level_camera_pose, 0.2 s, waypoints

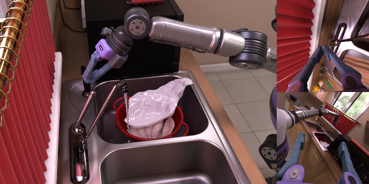R 572 469 1293, -55 7 -83, -80 -31 51, 100. L -136 519 730, -65 75 -11, 59 59 56, 0. Camera 1691, 0 61 79, 100 -1 0
R643617573445507417420469551100 L466630433435575489559559556000

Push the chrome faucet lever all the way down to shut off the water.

L466631433
